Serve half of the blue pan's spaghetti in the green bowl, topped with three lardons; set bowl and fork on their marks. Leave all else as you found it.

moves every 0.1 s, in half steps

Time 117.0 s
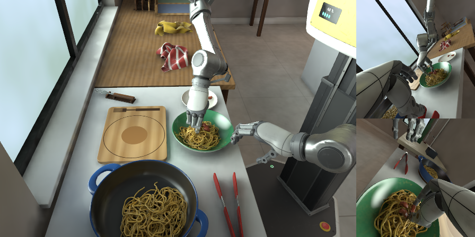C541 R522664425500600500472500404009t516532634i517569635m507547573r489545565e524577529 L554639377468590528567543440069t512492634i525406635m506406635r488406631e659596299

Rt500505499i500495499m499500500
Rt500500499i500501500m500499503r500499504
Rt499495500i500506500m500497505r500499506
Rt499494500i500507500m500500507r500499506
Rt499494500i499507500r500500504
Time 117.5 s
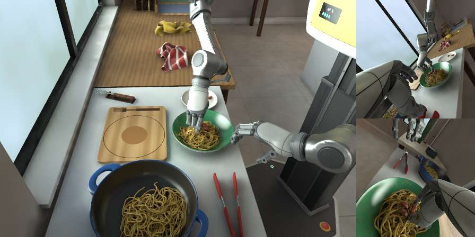C541 R522664425500600500472500404014t515529634i517572635m507545576r489544569e525577529 L554639377468590528567543440069t512492634i525406635m506406635r488406631e659596299

R502502501t499495500i499505500m500502504r500500502
hold
Rt500499500i500503500
R502490501t500506500i500496500m500500499r500500499
R500476500t501509499i501493499m500500496r500500497
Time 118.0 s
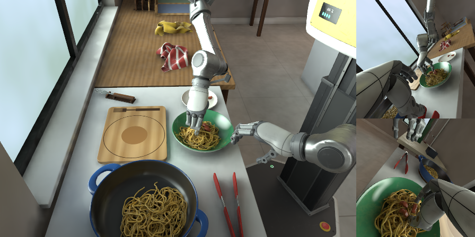C541 R522664425500600500472500404020t514525634i516577635m507547580r489544571e524576529 L554639377468590528567543440069t512492634i525406635m506406635r488406631e659596299

R500468500t501508499
R502464501t500497500i500501500m500500502r500500501
R502454501t499494501m500500502
R502442501t499494501i499504501m500500502
R500444500t500498501i500501501m500500501e482454502
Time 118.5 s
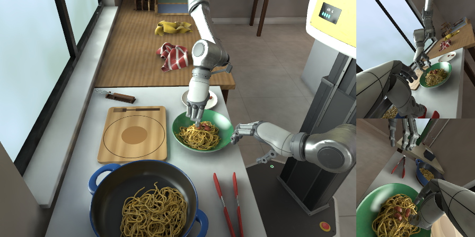C541 R522653425500600500472500404019t515526634i517575635m507547579r489544571e522569531 L554639377468590528567543440069t512492634i525406635m506406635r488406631e659596299

R502454501
R502472501t500501500i500499500
R502488501
hold
hold
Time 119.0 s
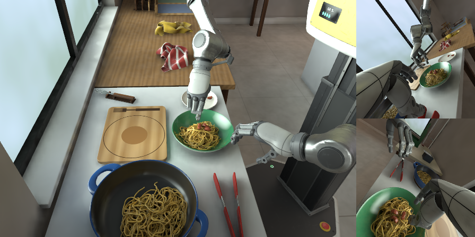C541 R522647425500600500472500404018t515526634i516575636m507547580r489544571e520564531 L554639377468591528567543440069t512492634i525406635m506406635r488406631e659596299

hold
Rt500497501i500504501m499500503r500500501
Rt498488502i500511502m499500516r500498510
Rt497480502i502524502m498518541r499504534
Rt495471499i507530499m498550550r498538556
Ri506522498m500562537r499566548
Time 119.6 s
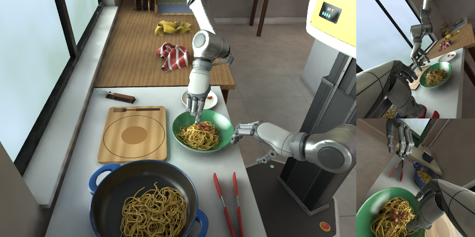C541 R522647425500600500472500404058t511506636i519599638m505563621r488548607e520564531 L554639377468591528567543440069t512492634i525406635m506406635r488406631e659596299

Rt498484497i506514497m502548515r501564525
Rt499492498r501530504
Rm501508499r501512499
Rt500501500i501500500m500500499r500501499 Lt500498500i500501500m500501500r500501500
R499498504501508498500t501506501i500496501m500496500r500499499 L501504513t501495500i500504500m500504500r500505500
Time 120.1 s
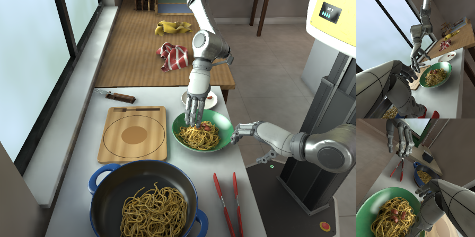C541 R522647425500600500472500404104t509491633i525612635m507611635r489610632e520564531 L554639377468590528567543440069t512491634i525407635m506406635r488406631e659596299

R495498507501520496500t501509501i500492501m500492500r500493500 L497510529t501492500i500508500m500508500r500508500
R491498513503536493500t502510500i500490500m500490500r500490500 L495516552t502490500i500510500m500510500r500510500
R485500518502548488500t502510500i500490500m500489500r500489500 L493524568t502490500i500511500m500511500r500510500
R481500521504556484500t501509500i500491500m500489500r500489500 L492532583t500497500i500502500m500500501r500505500
R479498522506562485500t501509500i500490500m500489500r500489500e506516500 L490540588t500502500i500501500m500500501r500501500
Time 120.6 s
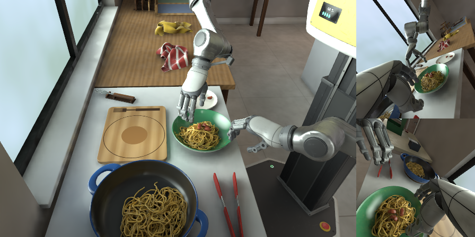C541 R519647429509600501442506419076t511505634i525598636m507597635r489596631e523568533 L553645391468591528567542440045t514479634i525419636m506418635r489419631e656609311

R479498522506564485500t502510500i500490500m500489500r500489500e505516498 L493546579t500501500i500502500m500502500r500502500
R478498524506566485500t502509500i500491500m500489500r500489500e504516495 L494550564i500501500m500502500
R480500524506566485500t502509500i500491500m500489500r500495500e502516494 L496542544t501491499i500505499m500503499
R479498522506564485500t501509500i500490500m500495500r500495500 L497530529500500500500t500499500i500501500m500501500
R479498522506564485500t500503500i500495500m500496500r500496500 L501516515t500498500i500502500m500503500
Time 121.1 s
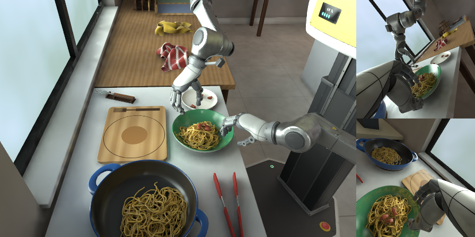C541 R513647435523597495409520465046t513519634i525583636m507580635r489583631e524572533 L551656406469591528567542440040t514477633i525422635m506419635r489421631e654620327

R480498524506566485500t500503500i500496500 Lt500496500i500503500m500502500
R480502524506566485500i500497500 Lt500501500i500501500m500501500
R479506526506564483500t500506499i500494499m500497499e497508486 Lt500500501i500499500
R477518527506564483500t500501500i500499500m500499500e497510486 Li500498500
R477528527506564485500t500501500i500501500e501518485
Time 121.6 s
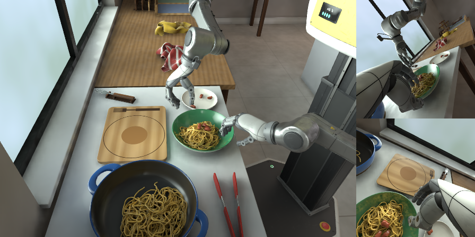C541 R508649441532593483409535521036t514524634i525576635m507577635r489579631e525575531 L551657407469591528568542440040t514477634i525422635m506421635r489421631e654621328

R479534526506560485500m500501500e505524487
R481532527505554487500m500501500e506522490
R486526520504542491500e504516491
R491518513504530495500
R495508507503516497500
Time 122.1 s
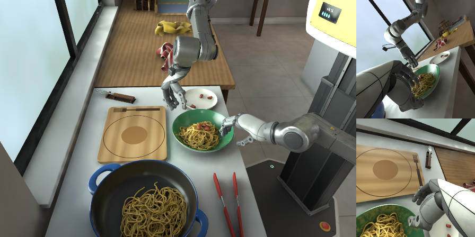C541 R503656446532591472431542559039t514523634i525578636m507579635r489579631e526580529 L551657407469591528568542440040t514477635i525421635m506421635r489421631e654621328

R499502502
hold
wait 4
R503498499
hold
hold
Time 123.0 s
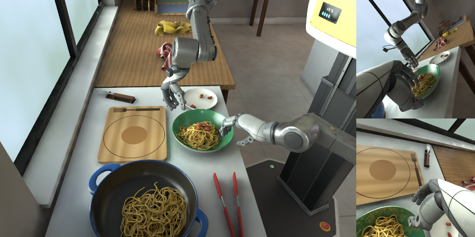C541 R503657446532591472432542560039t514523634i525578636m507579635r489579631e526580529 L551657407469591528568542440040t514477635i525421635m506421635r489421631e654621328

R506508496 L495516502500498500500
R510520491 L489532506
R513532488 L486540509
R513536488 L487538510
R513532488 L489534511
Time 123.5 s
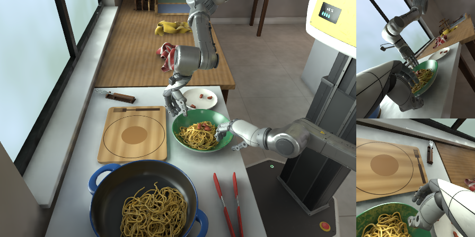C541 R505664444532591472432542560039t514523634i525578636m507579635r489579631e527585526 L547665409469591528568542440040t514477635i525421635m506421635r489421631e653623331

R512524492 L493526508
R511518494 L496514505
R509516493
R506510496
L503498499
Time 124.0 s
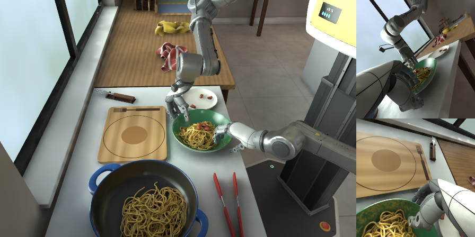C541 R507668442532591472432542560039t514523634i525578636m507579635r489579631e529588524 L546668410468591528568542440040t514477635i525421635m506421635r489421631e651624333

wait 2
Rt501503500i500495500m500497500r500496500 Lt501495499i500503500m500503500r500503500
Rt501505500i500494500m500495500r500495500 Lt501493499i500504500m500505500r500505500
Ri500494500r500495500 Lt501494500i500504500r500505500
Rt501504500i500494500m500495500r500495500 Li500504500m500505500r500505500
Rt501504500i500494500m500495500r500495500 Lt500497500i500504500m500505500r500505500
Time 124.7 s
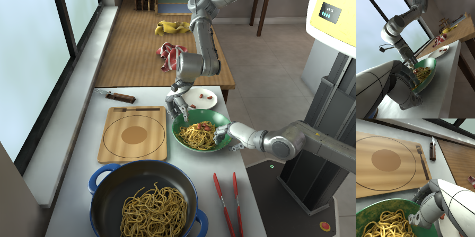C541 R507668442532591472432542560028t515528634i525572636m507573635r489573631e529588524 L546668410468591528568542440029t515471634i525426635m506426635r489426631e651624333

Ri500494500m500495500r500495500 Lt501496500i500504500m500505500r500505500
Rt501504500i500494499m500495500r500495500 Lt501496500i500504500m500505500r500505500
Rt501504500i500494499m500495500r500495500 Lt501496500i500504500m500505500r500505500
Ri500494500m500495500r500495500 Lt501496500i500504500m500505500r500505500
Rt501504500m500495500r500495500 Lt501496500i500504500m500505500r500505500
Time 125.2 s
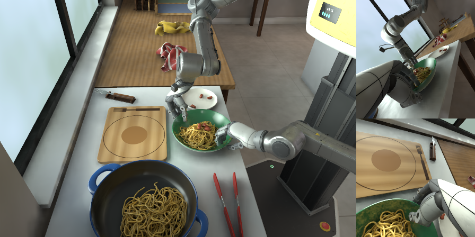C541 R507668442532591472432542560014t516534634i525562635m507565635r489565632e529588524 L546668410468591528568542440016t516465634i525432635m506434635r489434631e651624333

Rt501504500i500496500m500495500r500494500 Lt501496500i500505500m500505500r500505500
Rt501504500i500494500m500495500r500494500 Lt501496500i500505500m500505500r500505500
Rt501504500m500495500r500494500 Lt501496500i500505500m500505500r500503500
Rt501504501i500499500m500495500r500495500 Lt501496500i500505500m500505500r500500499
Rt501504500i500501499m500500499 Lt501496500i500505500m500505500
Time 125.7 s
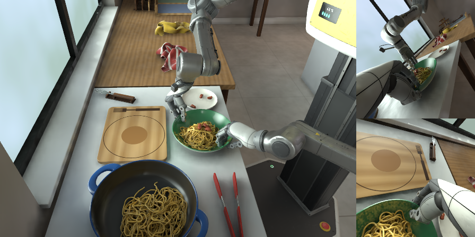C541 R506668442532591472432542560002t517539634i525557636m507559636r489557632e529588524 L546668410468591528568542440003t517459634i525439635m506441636r489439632e651624333

Rt501505500m500501499 Lt501496500i500505500m500500499r500499500
Rt500505499i499495499m500497499r500498499 Lt500497499i499502499m500502499
Rt501512496i498490497m500493498r500497498 Lt501489496i498506497m500504497r500501500
Rt502519492i497486495m499491497r500495498 Lt502482492i498510495m500508497r500503499
Rt502521491 Lt502480492i498512495
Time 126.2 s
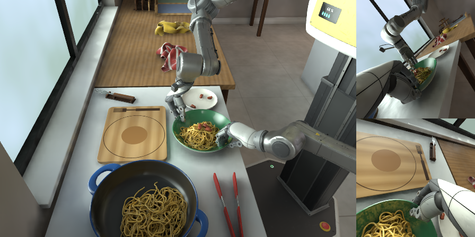C541 R507668442532591472432542560000t517542634i524556636m507558635r489556631e529588524 L546668410468591528568542440000t517457634i525441635m507442635r489438631e651624333

R503492499t502521491i498487495m499492497 L503492499t502481492
R503480499t502521492 L503482499t502481492
R496468499t502521492 L497470501t502480492
R489460500t502521492 L491460501t502480492i498510496
R478456500t502522491i496488495e482472502 L478458500t502480492
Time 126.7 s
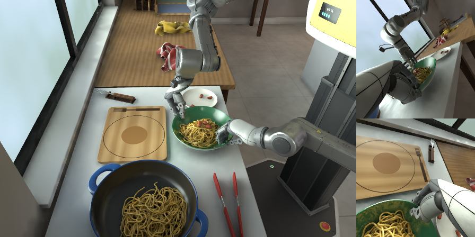C541 R506663442532591472432542560000t517541634i526555636m506557636r489555631e528586525 L545664410469591528568542440000t517458634i525442635m507443636r489440631e650623332

R464460499t502522491e477468498 L464460499t502480492
R445470498t502522491 L447470499t502480492
R430484499500500500500t502522492 L431482497t502480492r500501500
R423492498t502522492 L422492496t502480492
R422494498t502522492 L422494496t502480492
